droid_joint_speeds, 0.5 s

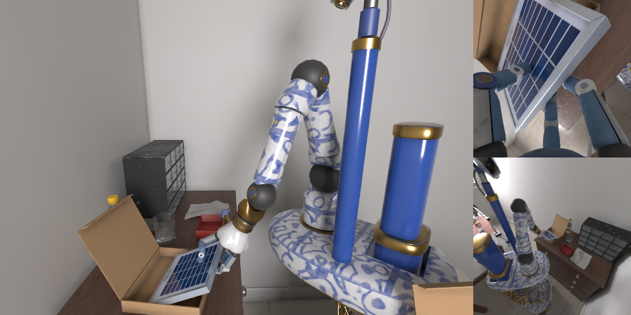R joints -89 21 -7 136 -86 19 -51, 195 386 61, 40 30 -87, -69 -53 -50, 20, tips 0 -42 146, 6 1 146, -6 1 146. Torso joints 524. Camera -245 762 512, 67 -71 -23, -73 -69 0

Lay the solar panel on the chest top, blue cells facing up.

[0.20, -0.16, 0.14, -0.11, 0.61, 0.09, -0.75, 0.86, 0.000, 0.016, -0.003, -0.013, -0.007, -0.008, 0.014, -0.008, -0.008, 0.000]
